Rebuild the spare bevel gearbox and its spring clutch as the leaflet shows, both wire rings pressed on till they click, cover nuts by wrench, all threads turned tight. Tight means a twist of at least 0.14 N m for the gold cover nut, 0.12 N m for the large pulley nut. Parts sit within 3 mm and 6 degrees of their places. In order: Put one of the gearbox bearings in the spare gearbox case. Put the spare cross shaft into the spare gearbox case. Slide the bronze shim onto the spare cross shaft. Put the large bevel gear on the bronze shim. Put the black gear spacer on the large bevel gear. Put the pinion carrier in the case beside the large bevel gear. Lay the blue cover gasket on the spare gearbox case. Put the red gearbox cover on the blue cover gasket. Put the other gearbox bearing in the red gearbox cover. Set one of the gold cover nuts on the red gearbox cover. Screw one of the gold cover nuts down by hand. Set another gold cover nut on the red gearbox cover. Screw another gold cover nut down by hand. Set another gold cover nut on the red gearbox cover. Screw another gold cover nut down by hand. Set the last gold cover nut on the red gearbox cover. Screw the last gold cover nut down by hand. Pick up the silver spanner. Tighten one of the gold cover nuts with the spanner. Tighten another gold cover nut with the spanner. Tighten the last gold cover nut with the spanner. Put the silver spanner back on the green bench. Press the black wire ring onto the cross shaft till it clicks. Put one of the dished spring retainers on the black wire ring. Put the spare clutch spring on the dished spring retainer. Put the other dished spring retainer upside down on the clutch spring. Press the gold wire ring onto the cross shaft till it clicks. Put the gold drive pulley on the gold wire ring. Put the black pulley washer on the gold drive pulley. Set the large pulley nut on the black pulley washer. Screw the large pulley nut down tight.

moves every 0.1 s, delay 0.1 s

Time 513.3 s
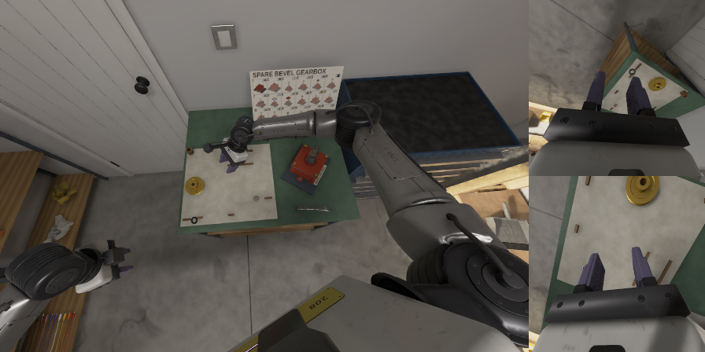C568 R460660325453583472448499585045e558601326 L406636242500600500456500590036e376591166 E472568

R445520493497517509500
R446520493497517509500
R446520494498517510500
R447520494498517510500
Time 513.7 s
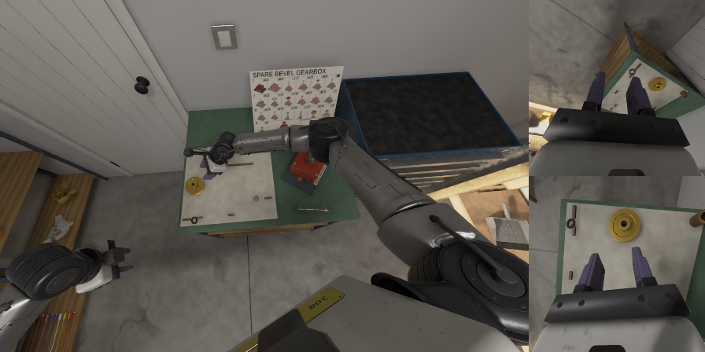C568 R437668321437575481470500596045e541610318 L406636242500600500456500590036e376591166 E472568

R454520494499515508500
R463520496499512507500
R478521499500508504500
R491522500500504502500
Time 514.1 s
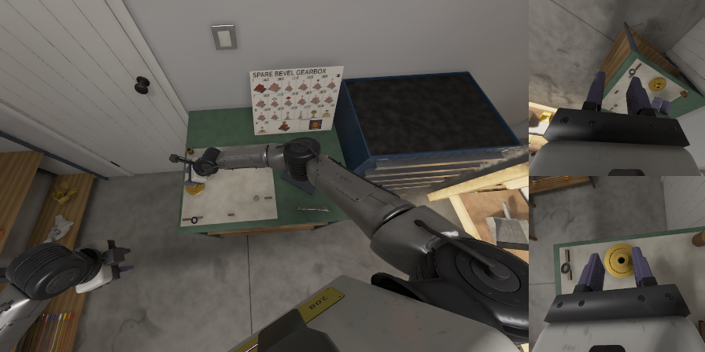C568 R419676319426567492489501599045e527617307 L406636242500600500456500590036e376591166 E472568

R499514502
hold
hold
hold
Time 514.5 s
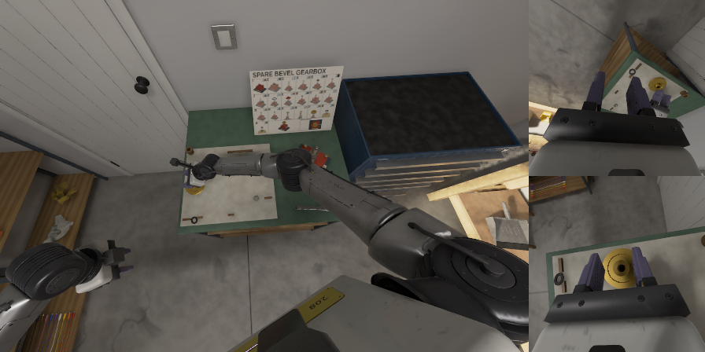C568 R417681319426567493491501600045e525619305 L406636242500600500456500590036e376591166 E472568

R500500500
hold
hold
R499510500
R499519500
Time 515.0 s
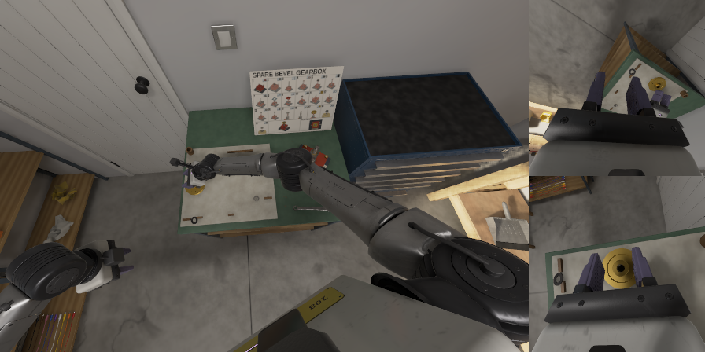C568 R417682319426567494491500600045e524619304 L406636242500600500456500590036e376591166 E472568

R499522498
R499518499
R499515500
R500513500
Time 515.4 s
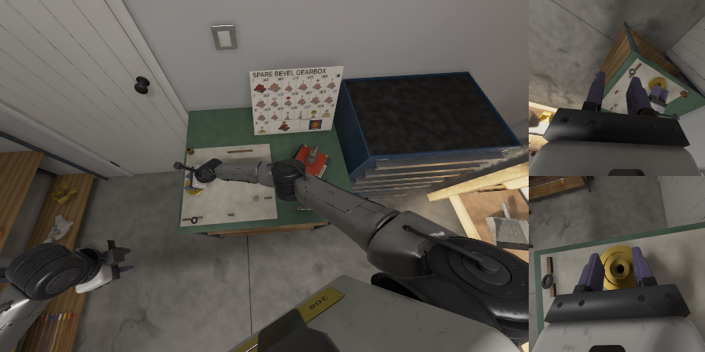C568 R417690319426566493491500600045e520623297 L406636242500600500456500590036e376591166 E472568

R500508500
hold
hold
R500500500500500500481
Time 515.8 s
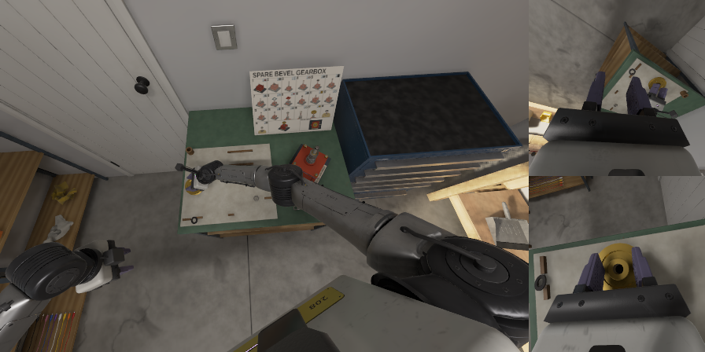C568 R417692319426567493491500600045e519624295 L406636242500600500456500590036e376591166 E472568

hold
hold
hold
hold
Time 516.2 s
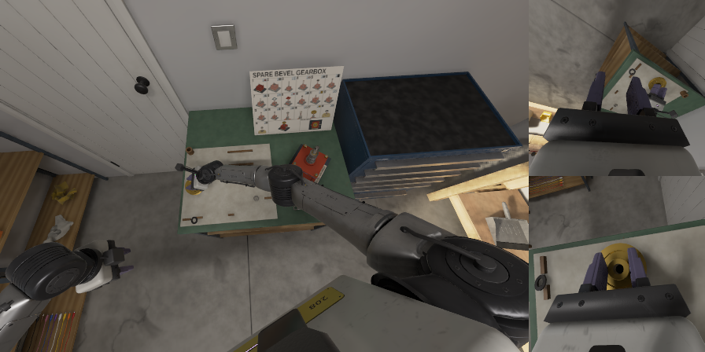C568 R417692319426567493491500600034e519624295 L406636242500600500456500590036e376591166 E472568

hold
hold
R500500500500500500490
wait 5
R502487501
R508474501500498500500
R523465505501492500500
R539465507500487500500
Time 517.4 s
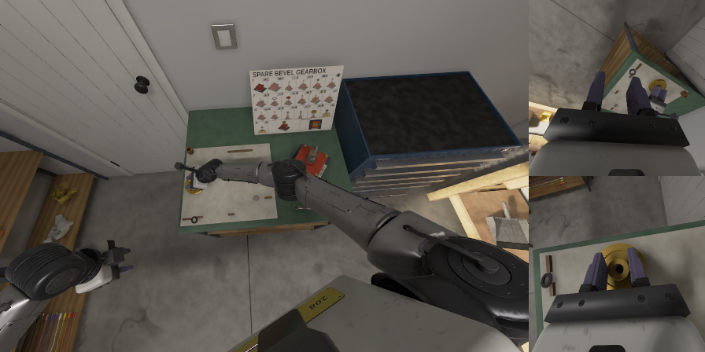C568 R419686319426567492489500599034e528621305 L406636242500600500456500590036e376591166 E472568

R549467507500485500500
R551468507500484501500
R550470507500483501500
R551470508500483501500
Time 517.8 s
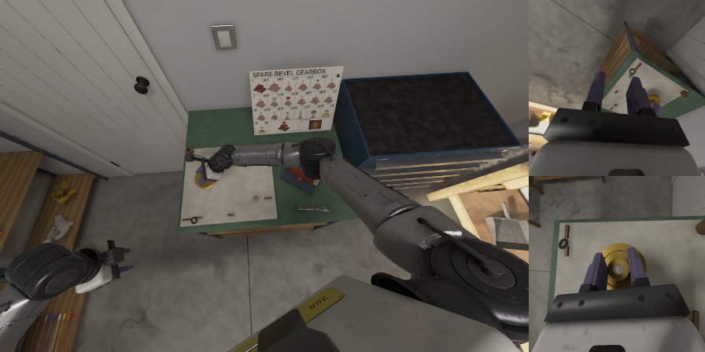C568 R439673321430567477469500595034e550616317 L406636242500600500456500590036e376591166 E472568

R551470509500483500500
R552471509500484500500
R553472509500483501500
R554474508500483501500
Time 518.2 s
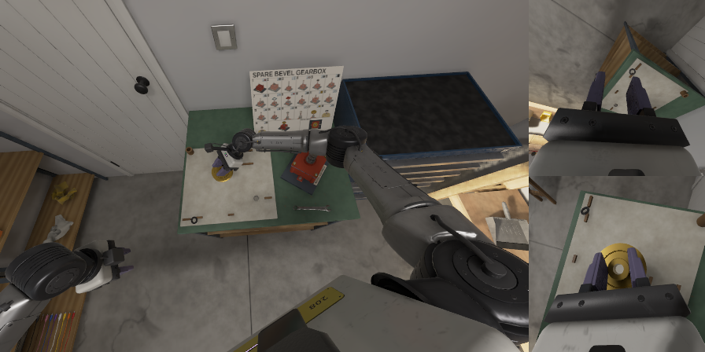C568 R461662324437567461448500585034e569611322 L406636242500600500456500590036e376591166 E472568

R554474508499483501500
R554475509499483500500
R555476510500482500500
R555477510500482500500e532481502
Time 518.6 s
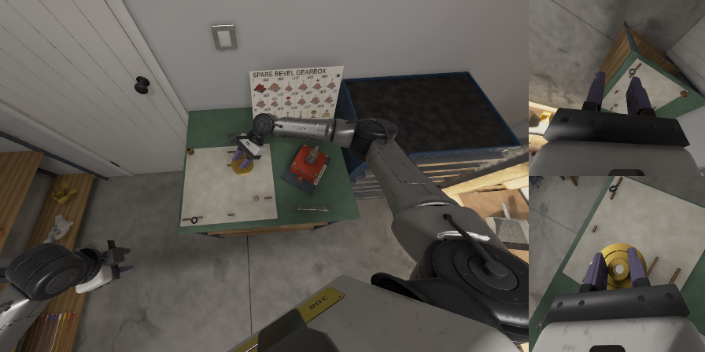C568 R483653328448567447429501570034e584605323 L406636242500600500456500590036e376591166 E472568

R556478510500482501500e530481501
R557480510500482501500e530482499
R558481510500482500500e528484498
R558482510500482500500e526484497
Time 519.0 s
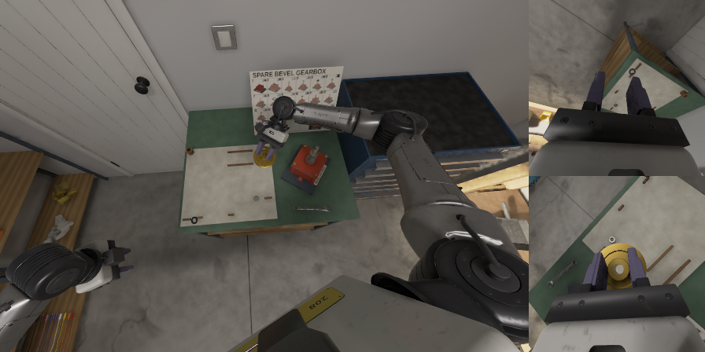C568 R507645331463567436413500550034e596598323 L406636242500600500456500590036e376591166 E472568

R558484510500482500500e525484496
R559485510499482500500e524485495
R559486510499481500500e522486495
R558487511500482501500e522485494
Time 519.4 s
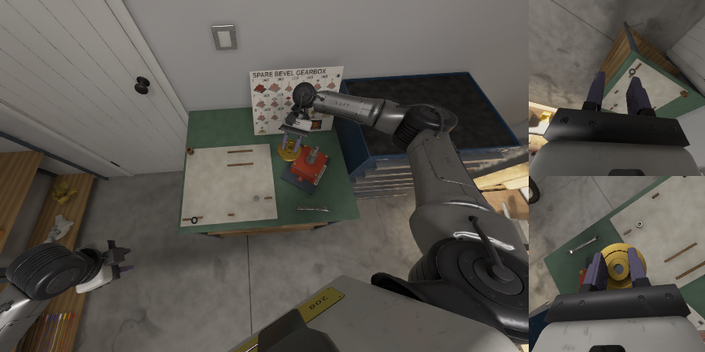C568 R531640335480567428404501527034e606592321 L406636242500600500456500590036e376591166 E472568

R554490510500483501500
R547494509500485500500
R530504506500490500500
R514512504
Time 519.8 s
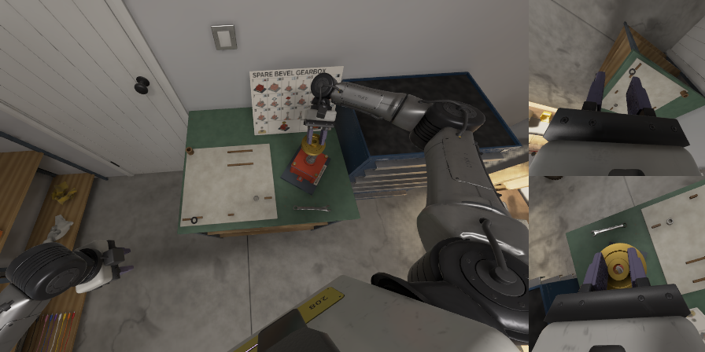C568 R552637339497567426400500505034e612589319 L406636242500600500456500590036e376591166 E472568

R504510501500498500500
R501503501
hold
hold
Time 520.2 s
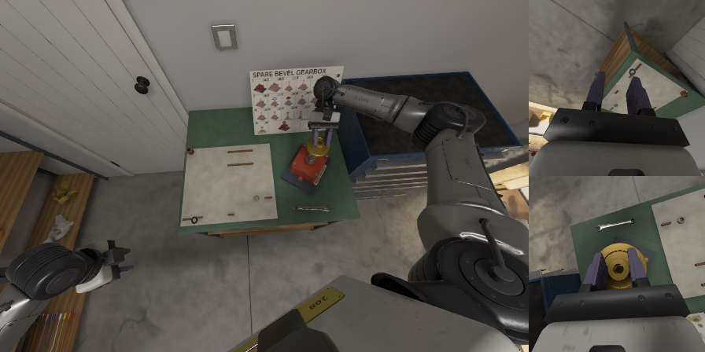C568 R554641339498567426400500502034e612590319 L406636242500600500456500590036e376591166 E472568

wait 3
R501501501
R501503501
R501505501
R500505501
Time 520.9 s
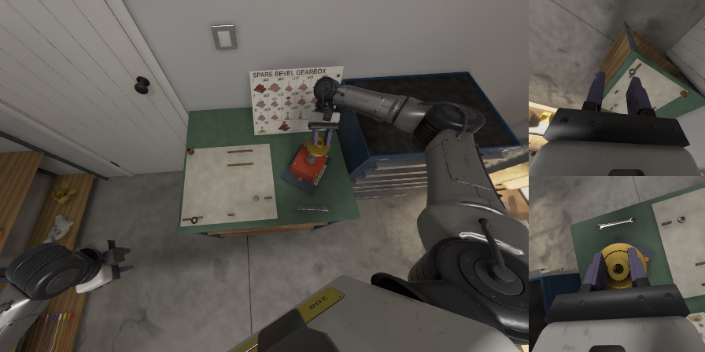C568 R554642339498567426400500502034e612590319 L406636242500600500456500590036e376591166 E472568

hold
hold
hold
hold
R500509500
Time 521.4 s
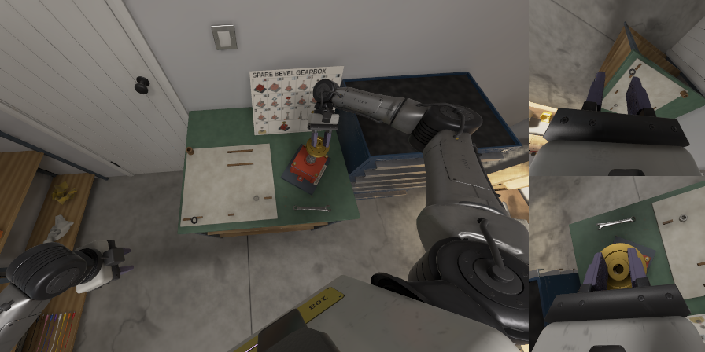C568 R554643339498567426400500502034e612591319 L406636242500600500456500590036e376591166 E472568

R500519500
R500523500
R500519501
R500511501
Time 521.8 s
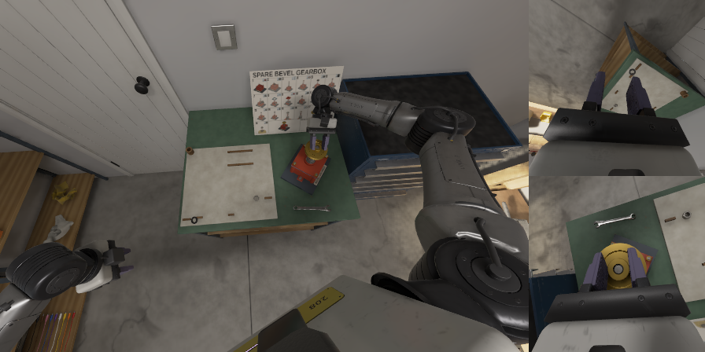C568 R554651339498567426400500502034e610594319 L406636242500600500456500590036e376591166 E472568

hold
hold
R500500500501500500510
hold
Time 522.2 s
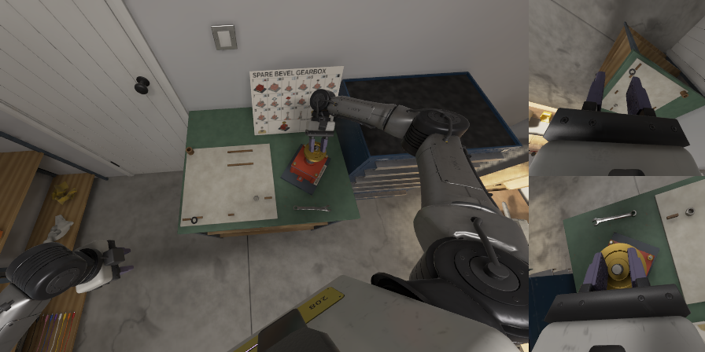C568 R554653339499567426400500502034e609595319 L406636242500600500456500590036e376591166 E472568

hold
hold
hold
hold
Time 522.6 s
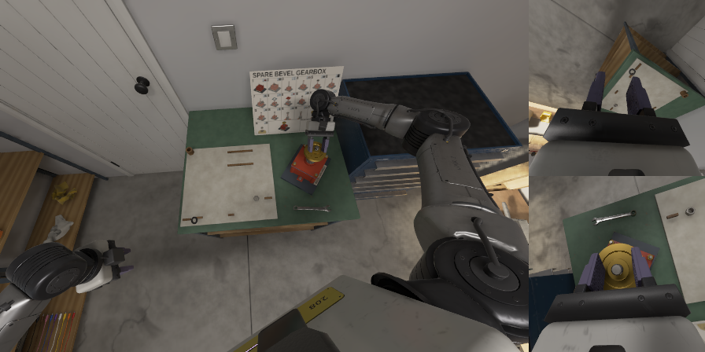C568 R554653339498568426400500502044e610595319 L406636242500600500456500590036e376591166 E472568

hold
hold
R500486500
R499473500
R492465497500502500500
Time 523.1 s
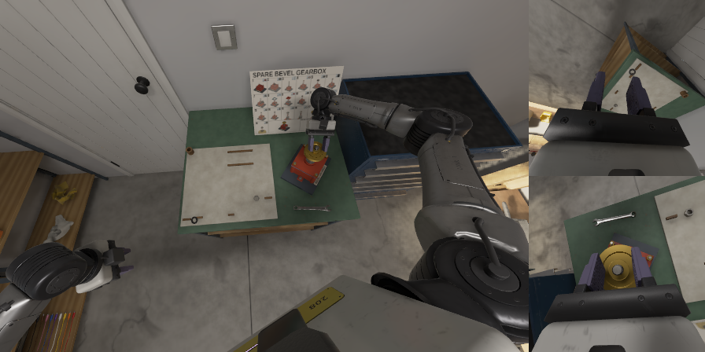C568 R554647339498568426400500502044e611593319 L406636242500600500456500590036e376591166 E472568

R482469491500505500500
R467484484501509500500
R455500479502511500500e492503503
R449509475502512500500e488507504
